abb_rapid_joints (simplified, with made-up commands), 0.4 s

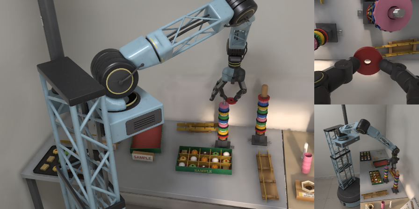R joints 11 69 39 86 -54 45 -83, 781 189 1023, -1 2 -100, -67 74 3, 31, tips 0 -23 176, 30 97 176, 0 31 178, -30 96 176. Torso joints 818. Base. Camera -409 -1048 2009, 44 74 -51, 84 -54 -6
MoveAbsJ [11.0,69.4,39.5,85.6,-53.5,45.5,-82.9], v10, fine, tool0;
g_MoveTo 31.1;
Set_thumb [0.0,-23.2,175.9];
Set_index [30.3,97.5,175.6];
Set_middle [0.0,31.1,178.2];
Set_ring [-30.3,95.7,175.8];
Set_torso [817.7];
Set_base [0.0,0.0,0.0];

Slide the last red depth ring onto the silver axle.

MoveAbsJ [14.6,60.6,40.9,95.0,-50.4,45.0,-73.0], v300, fine, tool0;
g_MoveTo 16.6;
Set_thumb [0.0,-16.1,173.2];
Set_index [30.3,97.1,175.8];
Set_middle [0.0,19.2,174.5];
Set_ring [-30.3,95.6,175.8];
